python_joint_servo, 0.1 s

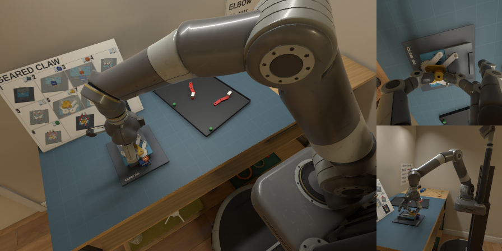R joints -52 31 -9 92 -14 66 41, 473 419 865, 2 -1 -100, 96 -27 2, 16, tips 0 -22 157, 30 98 175, 0 18 160, -30 98 175. Torso joints 626. Base. Camera 53 415 1474, 53 -27 -80, -50 -87 -4
arm.servo_j([-0.913, 0.549, -0.150, 1.600, -0.249, 1.160, 0.710])
arm.gripper.move(0.016)
arm.move_thumb(0.000, -0.022, 0.157)
arm.move_index(0.030, 0.098, 0.175)
arm.move_middle(0.000, 0.018, 0.160)
arm.move_ring(-0.030, 0.098, 0.175)
torso.move(0.626)
base.move(0.000, 0.000, 0.000)

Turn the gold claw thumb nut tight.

arm.servo_j([-0.989, 0.564, -0.252, 1.592, -0.197, 1.183, 1.114])
arm.gripper.move(0.002)
arm.move_thumb(0.000, -0.010, 0.151)
arm.move_middle(0.000, -0.003, 0.148)
